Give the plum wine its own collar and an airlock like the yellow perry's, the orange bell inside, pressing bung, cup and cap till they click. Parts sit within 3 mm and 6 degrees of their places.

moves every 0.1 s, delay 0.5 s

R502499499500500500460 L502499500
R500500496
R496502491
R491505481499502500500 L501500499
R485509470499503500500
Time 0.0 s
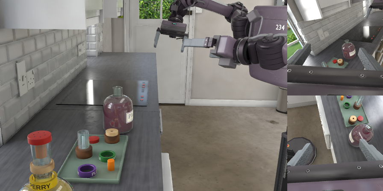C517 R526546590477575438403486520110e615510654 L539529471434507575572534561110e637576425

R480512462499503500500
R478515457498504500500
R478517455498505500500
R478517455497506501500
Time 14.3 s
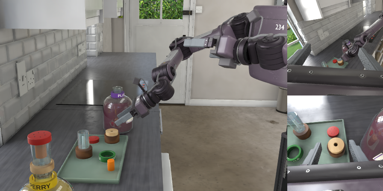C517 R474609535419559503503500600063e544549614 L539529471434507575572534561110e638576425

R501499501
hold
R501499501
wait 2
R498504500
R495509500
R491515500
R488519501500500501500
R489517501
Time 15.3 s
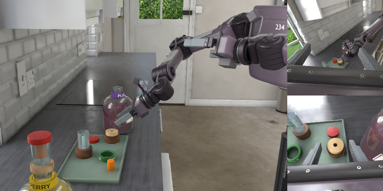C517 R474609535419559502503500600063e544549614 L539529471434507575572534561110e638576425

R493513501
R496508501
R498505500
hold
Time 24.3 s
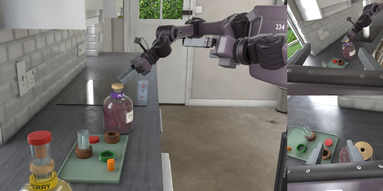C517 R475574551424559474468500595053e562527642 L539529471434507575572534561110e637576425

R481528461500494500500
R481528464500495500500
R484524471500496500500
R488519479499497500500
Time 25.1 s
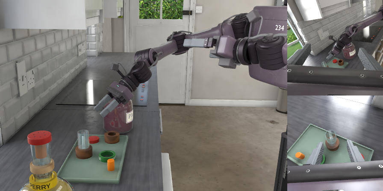C517 R458596513432561461450500587053e540542612 L539529471434507575572534561110e637576425

hold
hold
hold
hold
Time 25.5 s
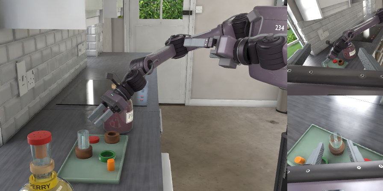C517 R455601507432561459448500586053e538545604 L539529471434507575572534561110e637576425

R501499502
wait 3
R498502499
R495507497
R490516494
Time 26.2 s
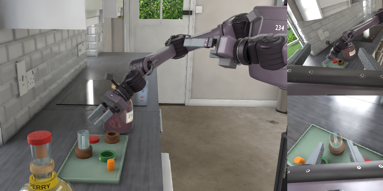C517 R455601507432561459448500586053e538545604 L539529471434507575572534561110e637576425

R487523492
R486525491
R487523492
R490517494
R494512497
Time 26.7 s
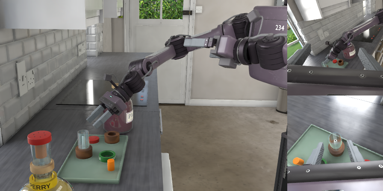C517 R453603507432561459448500586053e538546602 L539529471434507575572534561110e637576425

R497507499
R499504500
R500502500
hold
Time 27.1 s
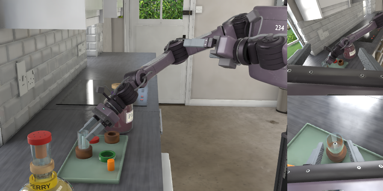C517 R447614503432561459448500586053e537550592 L539529471434507575572534561110e637576425

hold
hold
R501498501500500500473
hold
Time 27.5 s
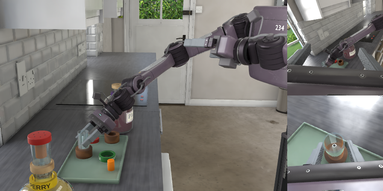C517 R444618501432561459448500586053e537552588 L539529471434507575572534561110e637576425

hold
hold
hold
hold
hold
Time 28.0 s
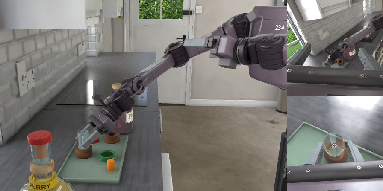C517 R444618501432561459448500586053e537552588 L539529471434507575572534561110e637576425

hold
R502496500
R502490500
R501482501
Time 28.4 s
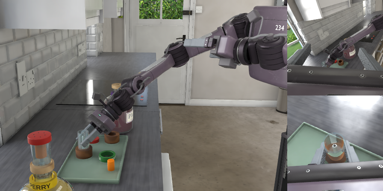C517 R444618501432561459448500586039e537552588 L539529471434507575572534561110e637576425

R501475502
R502468504500501500500
R504461509500503500500
R507457517500504500500
R510456527500504500500
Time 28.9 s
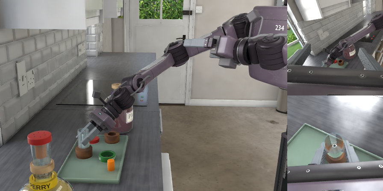C517 R444616501432561459448500586039e536551588 L539529471434507575572534561110e637576425

R513458534500505500500
R514462539500506500500
R515467543500507500500
R516471545500507500500
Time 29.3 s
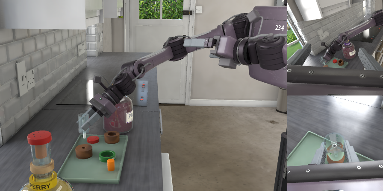C517 R445601504431561461451500587039e535546594 L539529471434507575572534561110e637576425

R518474547500506500500
R518477548500506499500
R518480550500507499500
R519482550500506500500
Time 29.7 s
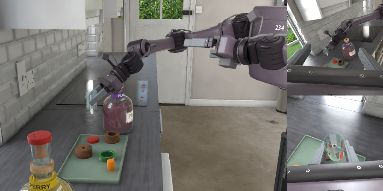C517 R450583519428561467458500591039e538540608 L539529471434507575572534561110e637576425

R519486550500505500500
R519490549501505499500
R516493541500504500500
R512497531500502500500
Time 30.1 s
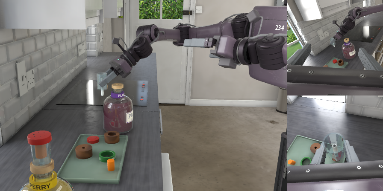C517 R458572540425561474467500595039e546534624 L539529471434507575572534561110e637576425

R509499521500501500500
R506500513
R504500507
hold
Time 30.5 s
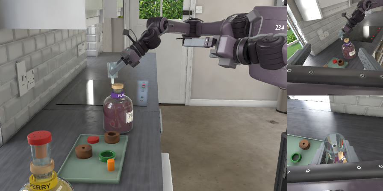C517 R465566562423561480475500597039e558528639 L539529471434507575572534560110e637576425

hold
hold
hold
hold
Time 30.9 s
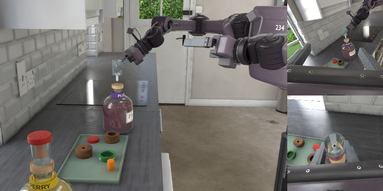C517 R468566571423561481476500597039e567524645 L539529471434507575572534561110e637576425

R501499499
hold
R502499499
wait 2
R501502500
R501506501
R501509501
R501510500500501500500
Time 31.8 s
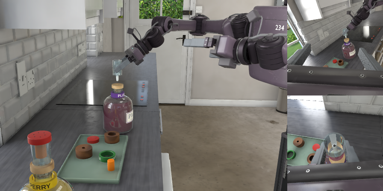C517 R468566571423561481476500597039e567524645 L539529471434507575572534561110e637576425

R502512500
R502514499500500500500
R502515500
R502516500
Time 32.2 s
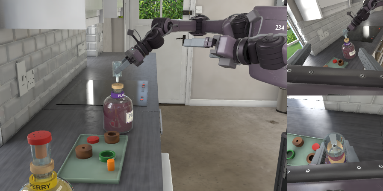C517 R468568571423561481476500597039e568524645 L539529471434507575572534561110e637576425

R501515500
R502516500
R501520500
R501522500
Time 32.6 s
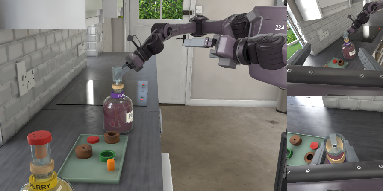C517 R468575571423561482477500597039e568525645 L539529471434507575572534561110e637576425

R501522500
hold
hold
R502514500
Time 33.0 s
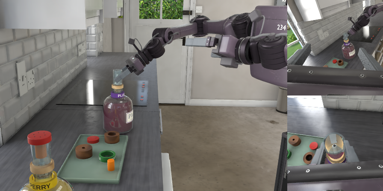C517 R468577571421559482478500597039e568525645 L540529471434507575572534560110e637576425

R502506500
R502501500
R502497500
hold
hold
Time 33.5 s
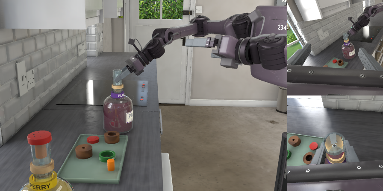C517 R468577571421559482478500598039e568526645 L540529471434507575572534561110e637576425

hold
hold
R502497500501500498514
R502498500
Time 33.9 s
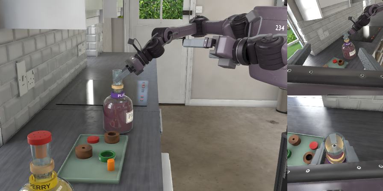C517 R468577571422560482477500597039e568525645 L539529471434507575572534561110e637576425

hold
hold
hold
hold
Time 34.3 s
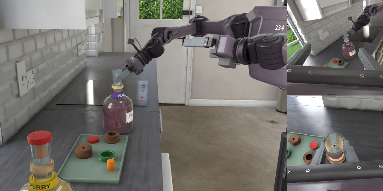C517 R468577571422560482477500597039e568525645 L539529471434507575572534561110e637576425

R501501499
hold
hold
R502499500
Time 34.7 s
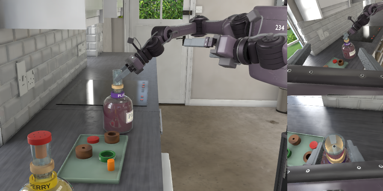C517 R468576571423561482477500597053e568525645 L539529471434507575572534561110e637576425

hold
R502498500
R505494501
R511489502
R519479503500499500500
R527470503500497501487
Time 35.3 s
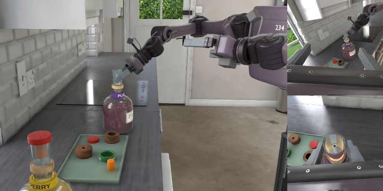C517 R468577571423562482477500597053e567525645 L539529471434507575572534561110e637576425

R533464502500496500500
R535461499500496500500
R534463493500496500500
R532468486500495500500
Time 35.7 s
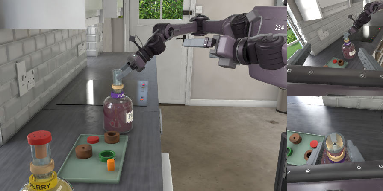C517 R471573572423562482477500597053e569524646 L539529471434507575572534561110e637576425

R526479476500495499500
R519490466500495499500
R509503457500495500500
R502514452500494500500e455514477
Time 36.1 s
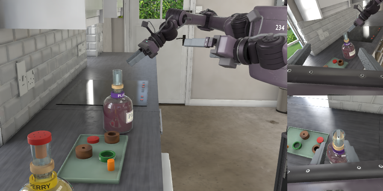C517 R485557572424561478471500596040e579518650 L539529471434507575572534560110e637576425

R498522452500493500500
R495524454500493500500
R494529456500493500500
R493530457499493500500
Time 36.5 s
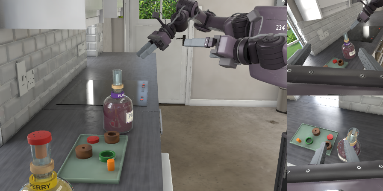C517 R495550561426561472464500593040e575519649 L539529471434507575572534561110e637576425

R491530459500493500500
R490531460500493501500
R490533460499493501500
R490533461499494500500
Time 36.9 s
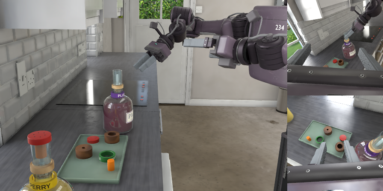C517 R493560539430562465455500589040e558526638 L539529471434507575572534561110e637576425

R489533462500494500500
R489533463500494500500
R489534463500494500500e488515470
R489534464499494501500e490514470
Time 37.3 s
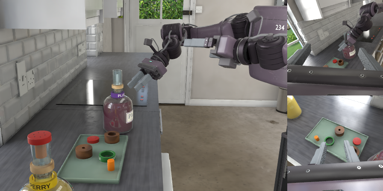C517 R489575521434562457446500584040e548535627 L539529471434507575572534561110e637576425

R490534465499495501500
R491533468500496501500
R492526473
R494519481499499500500
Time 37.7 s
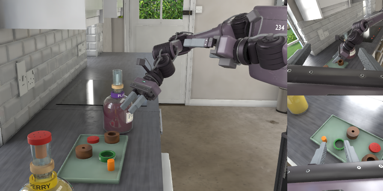C517 R484590503438562452438500579040e542543615 L539529471434507575572534561110e637576425

R496513488499499500500
R498507494
R499503498
hold
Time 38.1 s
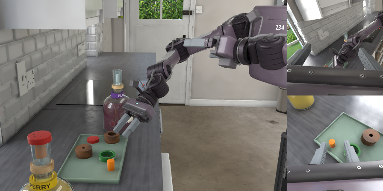C517 R480604489441562448433499574040e539550601 L539529471434507575572534561110e637576425

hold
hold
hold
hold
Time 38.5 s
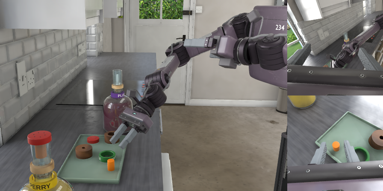C517 R478611482442562447432500573040e538553594 L539529471434507575572534561110e637576425

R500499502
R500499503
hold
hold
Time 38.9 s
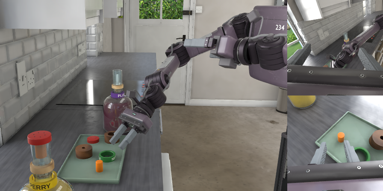C517 R478611482442561446432500573040e538553594 L539529471434507575572534561110e637576425

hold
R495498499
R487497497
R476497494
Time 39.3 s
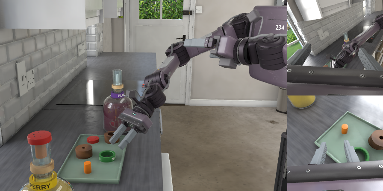C517 R478611483442561447432500574040e538553594 L539529471434507575572534561110e637576425

R468499492
R468503491
R472508491
R480514492500500500500
R486517492
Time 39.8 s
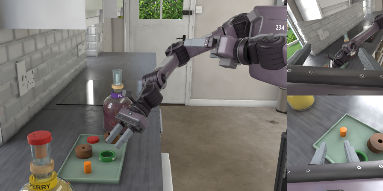C517 R473610481442561446432500573040e538553592 L539529471434507575572534561110e637576425

R490517493
R493515494
R496511497
R498506499
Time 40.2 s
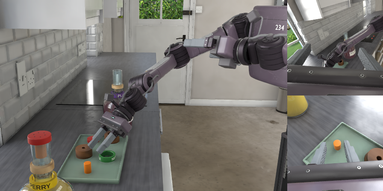C517 R459613477442562446432500573040e536552581 L539529471434507575572534561110e637576425

R500502501
hold
hold
hold
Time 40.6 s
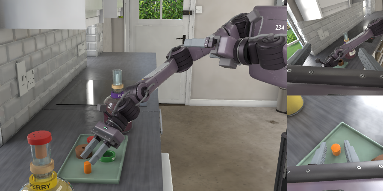C517 R455621473442562446432500573040e538554570 L539529471434507575572534561110e638576425

hold
R501499501500500500480
hold
hold
hold
